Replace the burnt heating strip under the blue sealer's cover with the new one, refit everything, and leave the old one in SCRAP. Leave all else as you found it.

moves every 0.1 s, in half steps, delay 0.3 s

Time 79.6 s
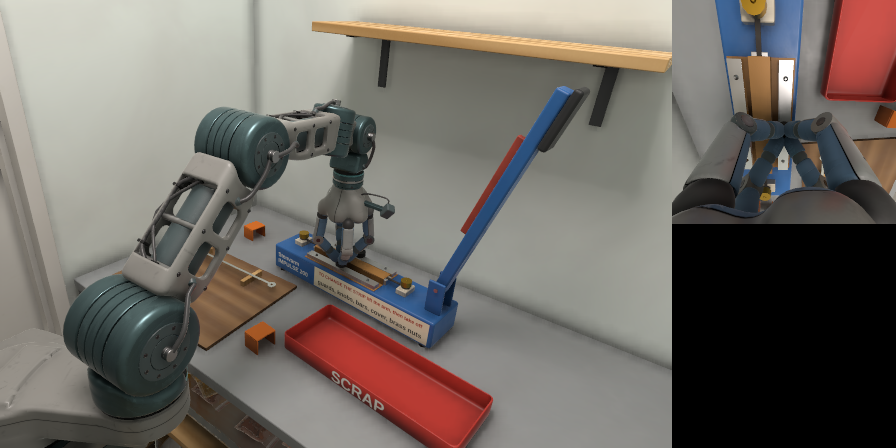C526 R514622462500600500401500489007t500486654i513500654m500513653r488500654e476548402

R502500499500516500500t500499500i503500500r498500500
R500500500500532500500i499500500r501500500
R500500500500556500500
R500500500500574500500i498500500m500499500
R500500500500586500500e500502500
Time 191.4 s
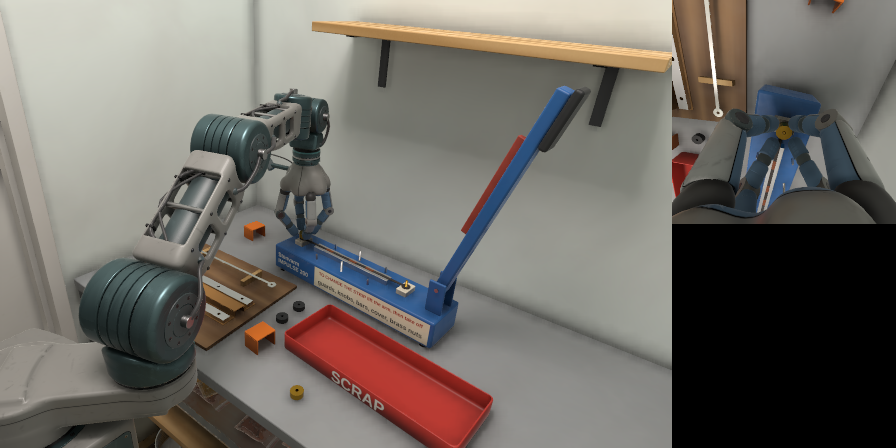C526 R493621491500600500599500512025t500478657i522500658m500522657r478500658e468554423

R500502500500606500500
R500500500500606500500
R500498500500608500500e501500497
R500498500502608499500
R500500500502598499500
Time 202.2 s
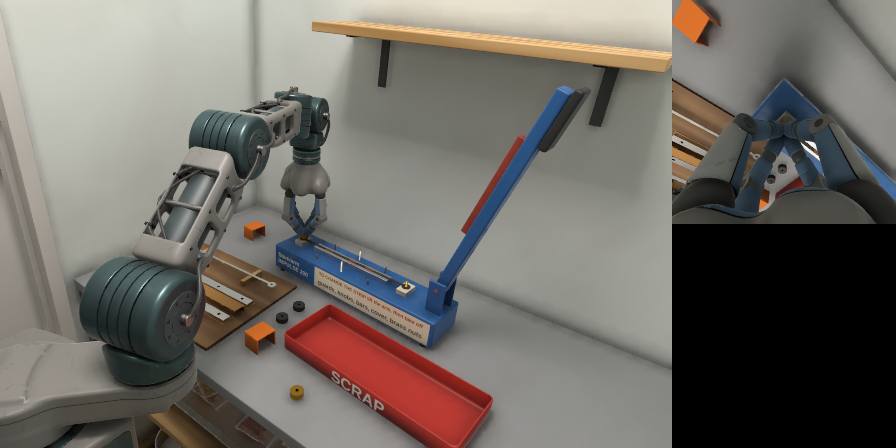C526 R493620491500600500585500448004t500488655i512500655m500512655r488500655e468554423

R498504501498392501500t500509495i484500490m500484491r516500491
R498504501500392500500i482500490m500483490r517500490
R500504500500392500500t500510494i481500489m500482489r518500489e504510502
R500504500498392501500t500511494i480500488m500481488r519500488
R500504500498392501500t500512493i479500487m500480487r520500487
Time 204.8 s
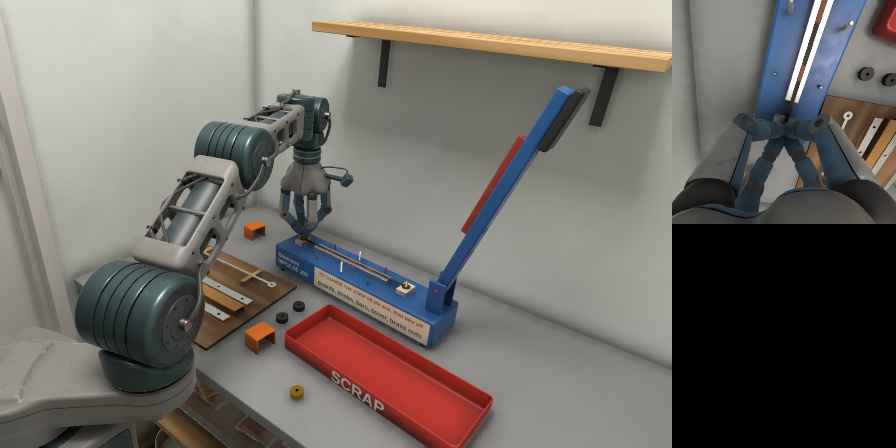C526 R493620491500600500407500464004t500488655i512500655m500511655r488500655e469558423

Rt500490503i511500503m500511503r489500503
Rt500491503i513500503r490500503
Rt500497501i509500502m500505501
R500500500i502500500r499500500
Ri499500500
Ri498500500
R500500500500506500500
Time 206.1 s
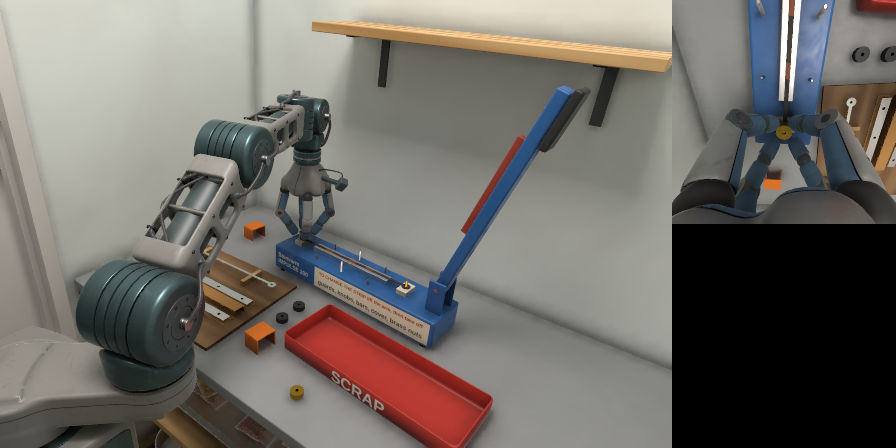C526 R493621491500600500400500505025t500478658i522500658m500522657r478500657e469557423

R500500500500606500500
R502500499500608500500e502500503
R500500500500606500500
R500500500500606500500
R499500498500606500500
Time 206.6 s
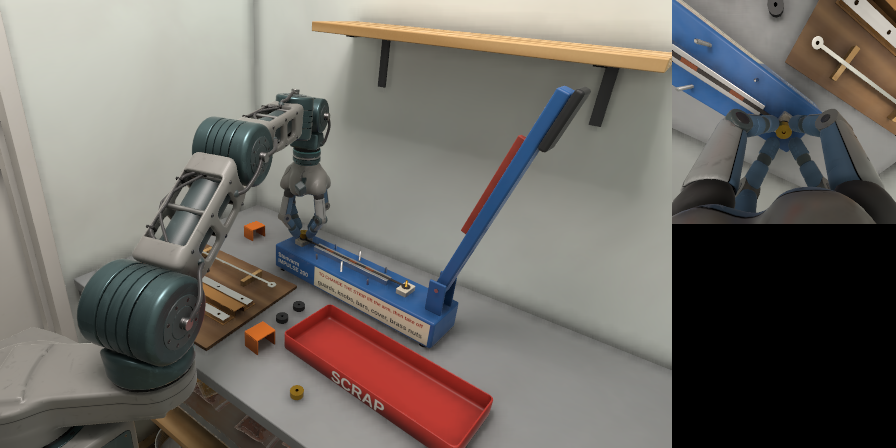C526 R493621491500600501450500586025t500478658i522500658m500522657r478500657e468556423

R500500500500606500500
R500500500500606500500
R500500500500606500500e500502500
R500500500501606502500
R500500500501606502500
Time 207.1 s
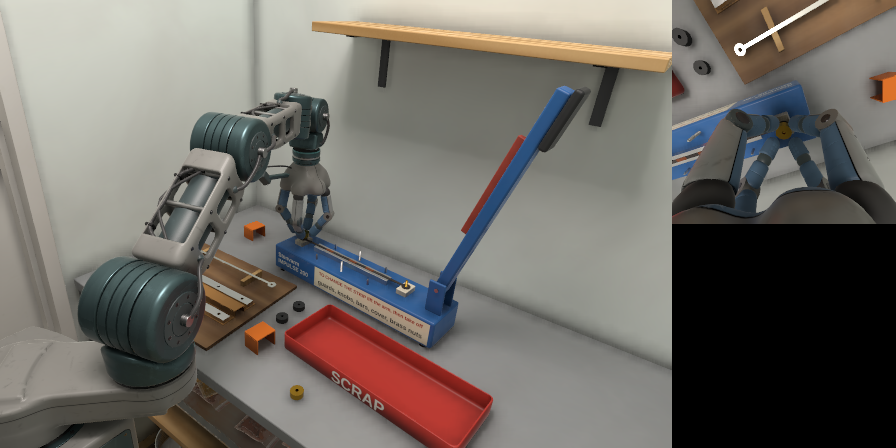C526 R493621491500600500545500590025t500478658i522500658m500522657r478500657e468554423

R500500500500606500500
R500500500500606500500
R500500500500608500500e500500500
R502500499500608500500
R500500500500606500500
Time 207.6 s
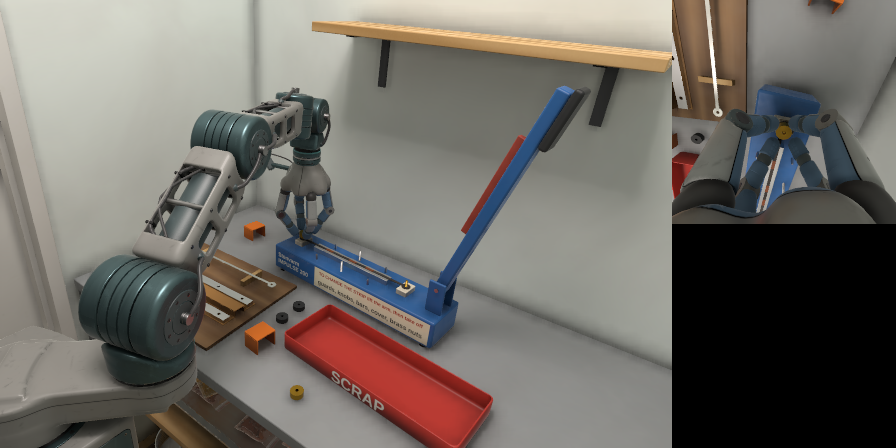C526 R493621491500600500599500512025t500478658i522500658m500522657r478500657e468553423

R498498501500606500500
R500500500500606500500
R500500500500606500500e499498498
R500500500500606500500
R500500500500600500500
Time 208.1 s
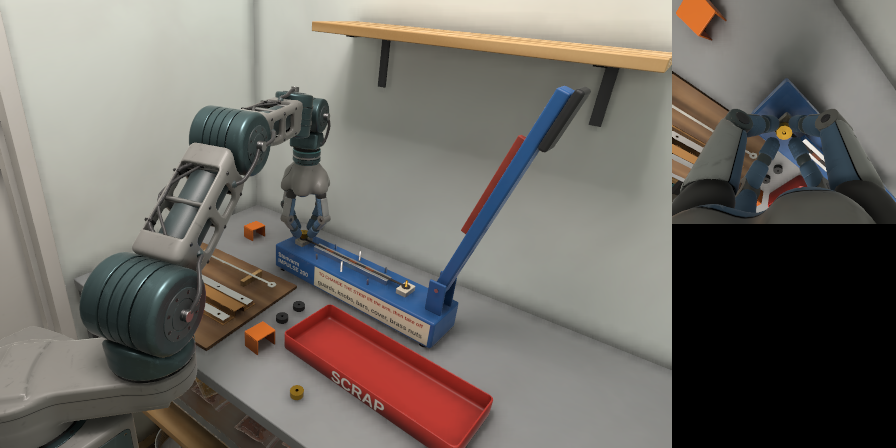C526 R493621491500600500564500423025t500478658i522500658m500522657r478500657e467551424

R500500500500562500500
R500500500500522500500
hold
hold
Rt500506500i494500500m500494500r506500500
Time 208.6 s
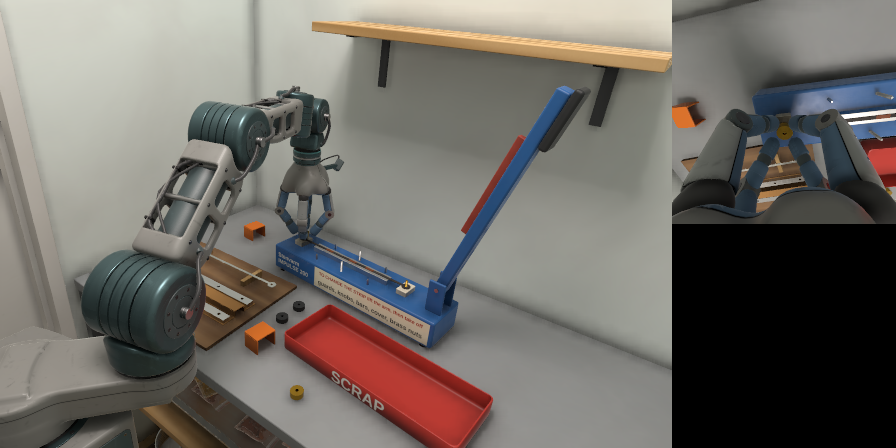C526 R493621491500600500492500400025t500478658i522500658m500522657r478500657e467550424

Rm500490500r510500500
Rt500506500i494500500m500495500r505500500
Rt500502499i498500499m500499499r501500499
Rt500506497i491500495m500491495r508500495
Rt500505497r509500495
hold
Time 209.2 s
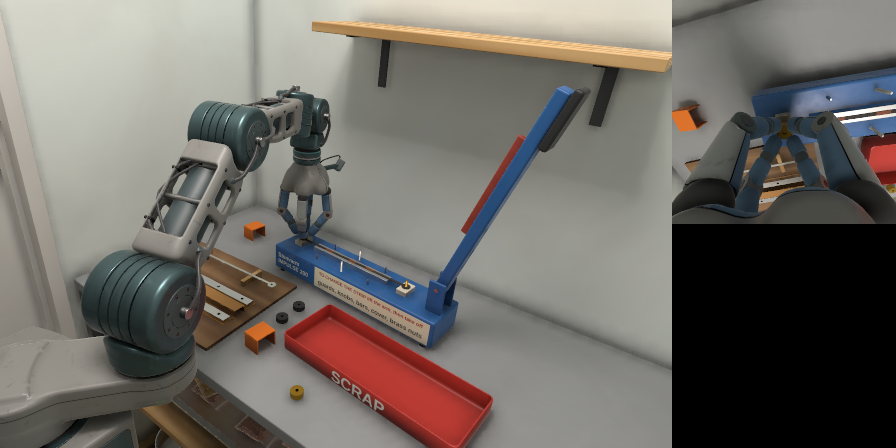C526 R493621491500600500492500400016t500483658i518500658m500519658r482500658e467550424

Rr505500498
R500504500500494500500t500502499i496500499m500495498r504500499
R500504500500456500500t500503499i495500498r505500498
R500504500500416500500t500504498i494500497m500493497r506500497e503510498
R500504500500398500500t500504498i492500496m500492496r507500496
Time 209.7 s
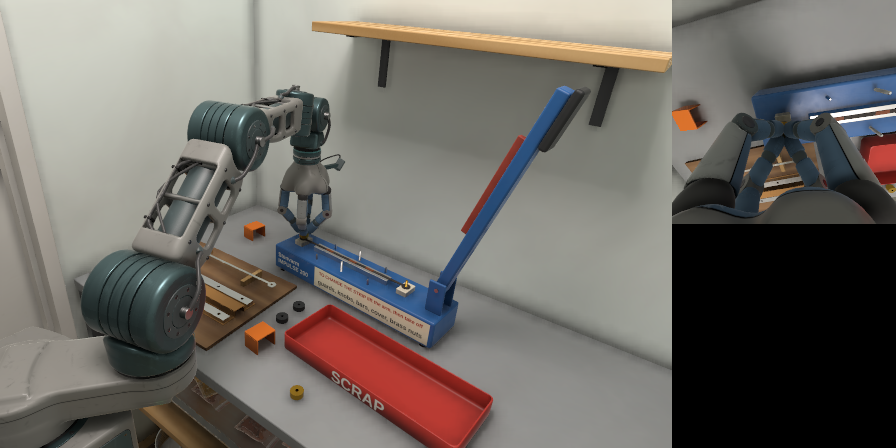C526 R493620491500600500494500400006t500487656i512500655m500512655r488500655e467550424

R500504500500394500500t500505497i491500495m500491495r508500495
R500504500500392500500i490500495m500491495r509500495
R500504500500390500500t500506497i489500494m500489494r511500494
R500504500500392500500i488500493m500488493r512500493e504512500
R501504502500392500500t500507497i487500493m500487493r513500493
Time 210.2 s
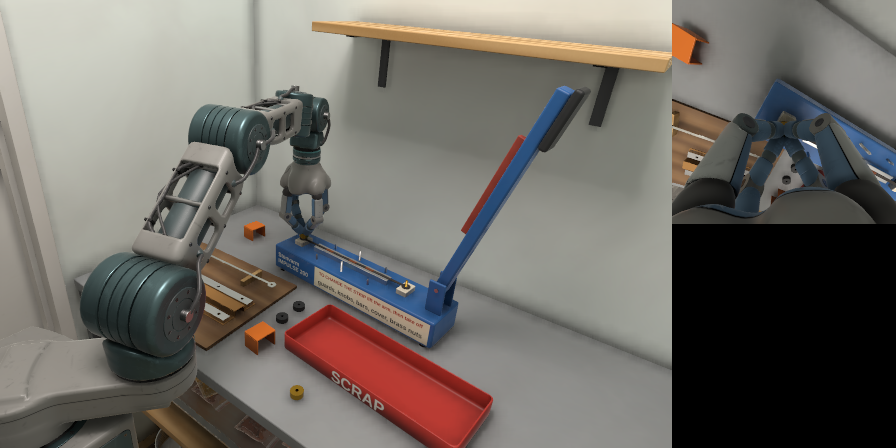C526 R493620491500600500573500432004t500488655i512500655m500512655r489500655e467551423

R501504502500392500500t500508496i486500492m500486492r514500492
R501504502500392500500t500508495i485500491m500485491r515500491
R501504502500392500500t500509494i484500490m500484490r516500490
R499504503500392500500t500510494i482500489m500483489r517500489e503510501
R498504501500392500500t500511494m500482489r518500489
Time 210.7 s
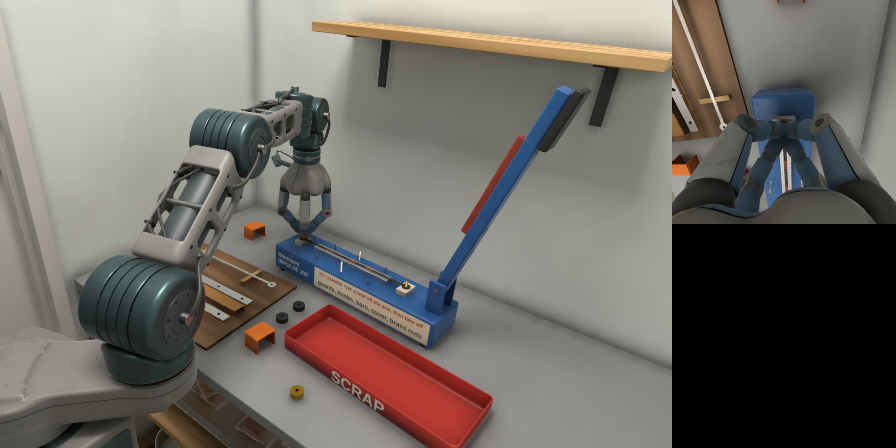C526 R493620491500600500597500524004t500489655i512500655m500512655r489500655e468553423

R498504501500392500500i480500488m500481488r519500488
R498504501499392498500t500512493i479500487m500480487r520500487
R498504501499392498500t500513492i478500486m500479486r521500486
R498504501498392501500i477500485m500478485r522500485e503512501
R500504500498392501500
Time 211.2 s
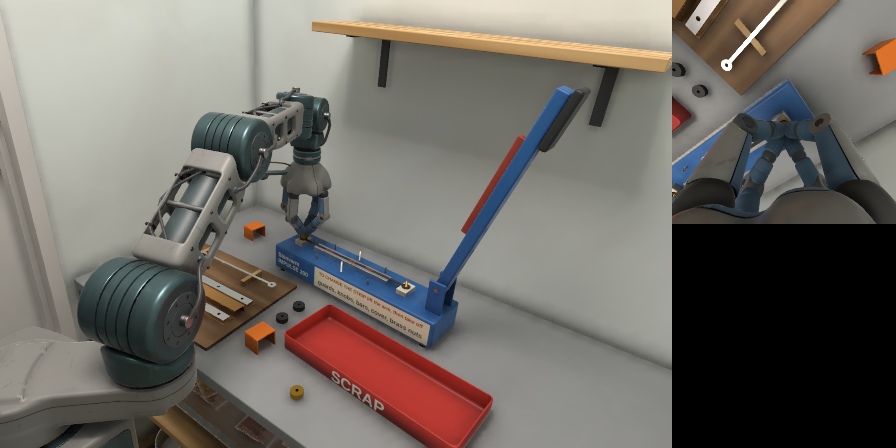C526 R493620491500600501533499594004t500489655i512500655m500512655r489500655e468554423

R498504501500392500500
R498504501500392500500
R500504500500392500500
R500504500500392500500
R500504500499392498500
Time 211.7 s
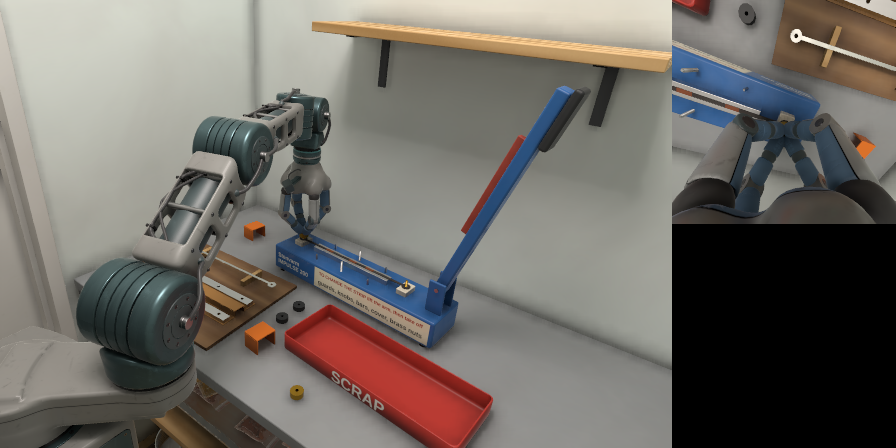C526 R493620491500600500439500579004t500489655i512500655m500512655r489500655e469556423

R500504500499392498500
R500504500500392500500e502508499
R500504500500400500500
R500504500500436500500
R500504500500476500500
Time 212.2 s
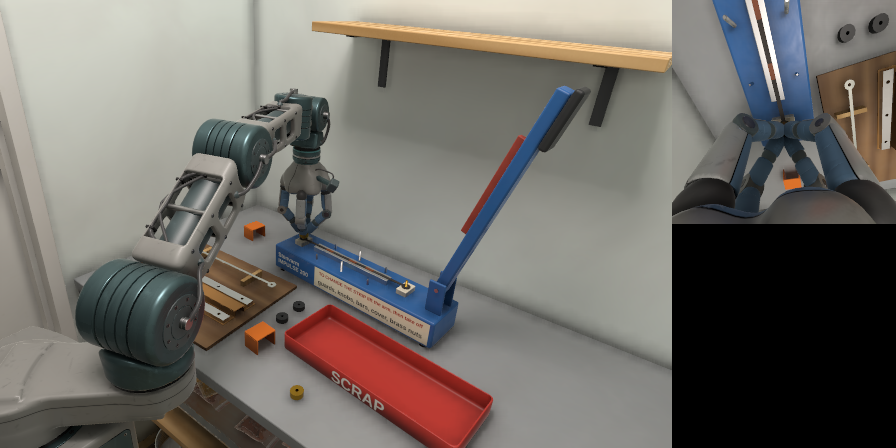C526 R493620491500600500400500492004t500489655i512500655m500512655r489500655e469557423

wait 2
Rt500512493i480500487m500480487r520500487
Rt500503497i491500494m500491494r509500494
Rt500493502i505500501m500505501r495500501
Rt500490503i510500503m500510503r489500503
Rt500491503i512500503m500511503
Ri511500503m500510503
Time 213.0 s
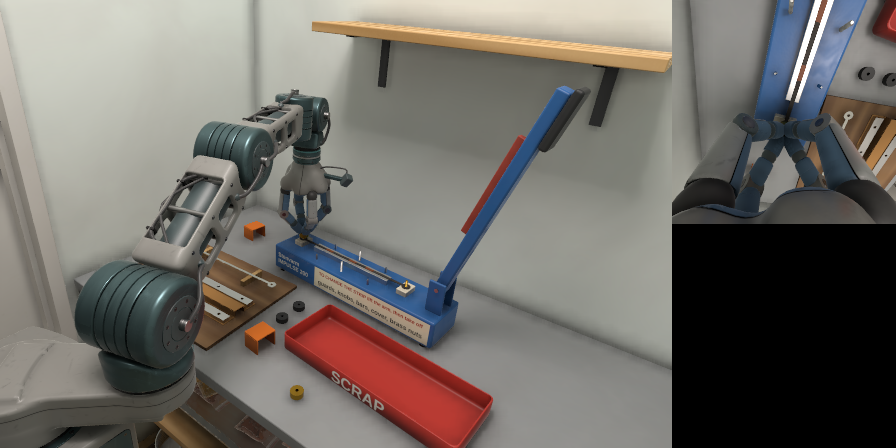C526 R493620491500600500406500465004t500488654i512500655m500512655r489500654e469558423

Ri504500501m500504501
Ri499500500m500501500
Ri498500500m500499500
hold
R500500500500522500500
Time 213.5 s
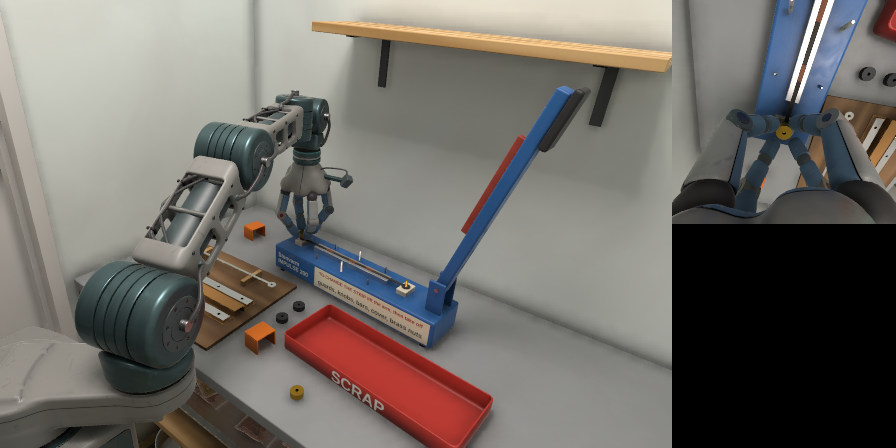C526 R493621491500600500406500465025t500478657i522500658m500523658r478500658e469558423

R500500500500566500500
R500500500500596500500
R500500500500606500500e500500500
R500500500500606500500
R500500500500606500500
R498500501500606500500
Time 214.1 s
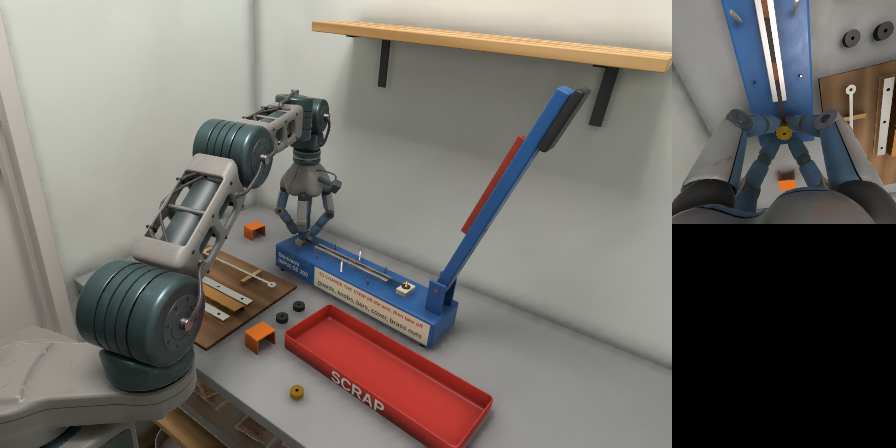C526 R493621491500600500403500525025t500478657i522500658m500522658r478500658e469557423

R500500500500606500500
R502500499500608500500e501502502
R500500500500608500500
R500500500500606500500
R500500500500606500500
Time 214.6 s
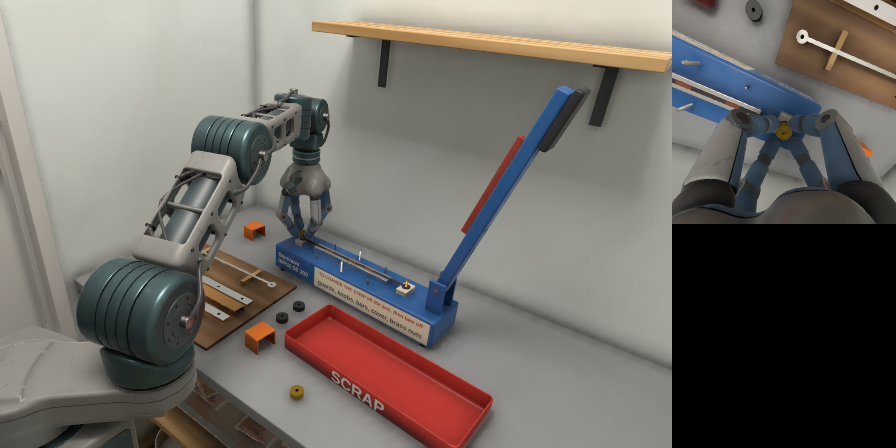C526 R493621491500600500468500595025t500478657i522500658m500522658r478500658e468556423

R500500500501606502500
R500500500501606502500
R500498500500606500500
R500498500500608500500e500498500
R500500500500584500500
